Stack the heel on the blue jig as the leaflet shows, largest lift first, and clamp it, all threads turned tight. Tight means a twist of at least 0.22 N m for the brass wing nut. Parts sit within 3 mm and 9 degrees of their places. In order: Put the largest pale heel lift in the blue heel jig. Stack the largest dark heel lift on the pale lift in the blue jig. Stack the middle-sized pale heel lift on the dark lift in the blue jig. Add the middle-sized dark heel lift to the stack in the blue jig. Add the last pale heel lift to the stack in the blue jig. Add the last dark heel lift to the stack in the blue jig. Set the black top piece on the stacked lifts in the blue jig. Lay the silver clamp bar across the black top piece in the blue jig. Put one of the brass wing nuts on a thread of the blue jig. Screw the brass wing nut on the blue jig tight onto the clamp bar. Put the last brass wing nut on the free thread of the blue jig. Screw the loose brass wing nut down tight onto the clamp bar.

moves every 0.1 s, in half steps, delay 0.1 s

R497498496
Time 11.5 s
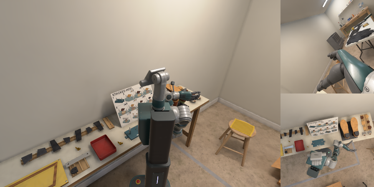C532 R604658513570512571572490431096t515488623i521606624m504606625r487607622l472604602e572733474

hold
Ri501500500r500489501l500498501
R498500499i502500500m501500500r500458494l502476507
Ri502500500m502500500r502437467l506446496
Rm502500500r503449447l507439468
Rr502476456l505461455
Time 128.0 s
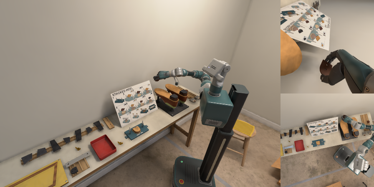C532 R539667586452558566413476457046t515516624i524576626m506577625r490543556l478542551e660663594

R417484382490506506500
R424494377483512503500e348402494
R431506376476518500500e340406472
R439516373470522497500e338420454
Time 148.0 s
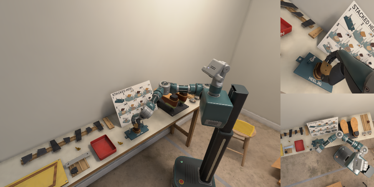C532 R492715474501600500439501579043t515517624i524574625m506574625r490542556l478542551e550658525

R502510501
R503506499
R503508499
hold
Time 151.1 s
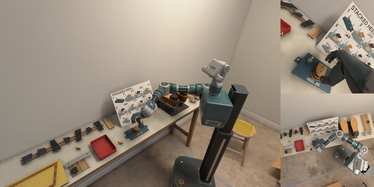C532 R492711476501600501437500578055t515512624i524581625m506582626r490540565l478540558e550659527

R536418588527456491500e530408585
R540438601531452491500l500499501e540428597
R545452606532448493500e550448604
R545458606533448496500e560456606
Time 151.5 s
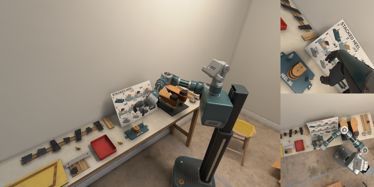C532 R499694492504598518419492558055t515512624i524581625m506582626r490540566l479539559e556642542

R547460607534448499500e573462608
R548460607535450501500e585468609
R552460609534450503500e600476610
R554460610533452505500e615498613
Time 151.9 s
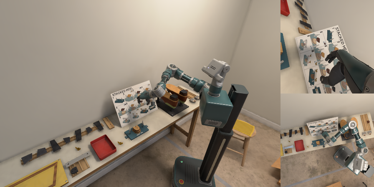C532 R509685518492590543403482518055t515512624i524581625m506582626r490540566l479539560e576633570

R556462611532456507500e631512611
R558464614531460508500e648524602
R560464615531464510500e665532590
R562466616528470511500e678550577
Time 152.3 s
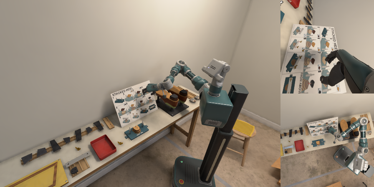C532 R519677541472577557404477483055t515512624i524581625m506582626r490540566l479539560e605636590

R566468616528474511500e686564556
R570470618526480510500
R575476616523484507500
R579482613520488505500
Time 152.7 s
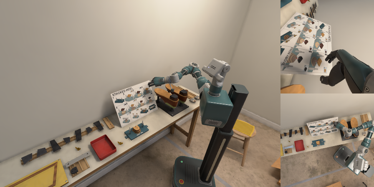C532 R531671562457565563410475464055t515512624i524581625m506582626r490540566l479539560e633646597

R585490609515492501500
R593498607510496498500e646590450
R598508600505502494500e623582442
R601518595501506489500e607568438
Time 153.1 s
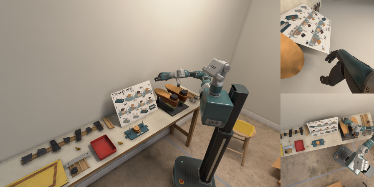C532 R547668585452557567413479456055t515512624i524581625m506582626r490540566l479539560e665664592

R604526589496506485500e595550437
R607532582491506482500e581538437
R610538577487504481500e569530440
R609544572482500478500e556522447
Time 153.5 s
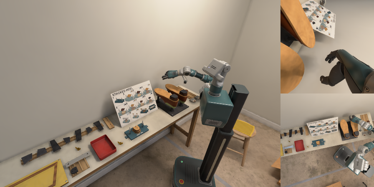C532 R569673603460563567410485460055t515512624i524581625m506582626r490540566l479539560e684676579

R609548568475496477500e543516456
R609550563469492476500e528510469
R609556559466488475500e518502482
R607560554464484474500e506492496
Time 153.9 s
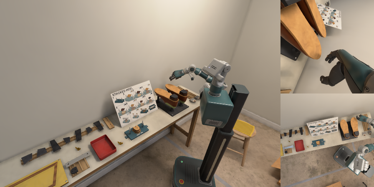C532 R592683617469578555409492460055t515512624i524581625m506582626r490540566l479539560e693679570

R605562550462482473500e497482510
R604564547461482470500e487474523
R601566544460480468500e477468533
R596568541462480468500
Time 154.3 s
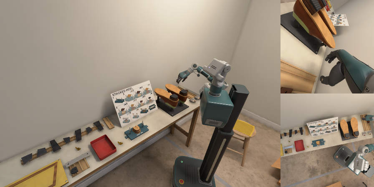C532 R614697627479593529413496451055t515512624i524581625m506582626r490540566l479539560e694677570

R584572538467484471500
R569576531475486474500
R548572521483490481500
R524556509491494487500
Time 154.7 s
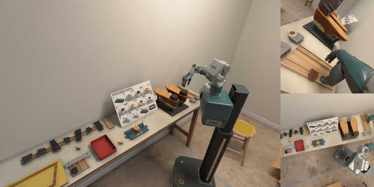C532 R632711634495600504419498441055t515512624i524581625m506582626r490540566l479539560e688671577

R508534502
R501514498
hold
hold
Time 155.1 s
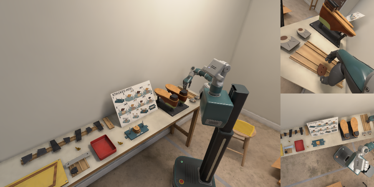C532 R636720635500600500421500439055t515512624i524581625m506582626r490540566l479539560e686671579

hold
hold
R497498496
R495498496
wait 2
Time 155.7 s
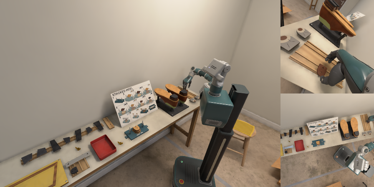C532 R636720635500600500421500439055t515512624i524581625m506582626r490540566l479539560e686671579

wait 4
R500518500
R499534502500498500500
R500540500
R498532499
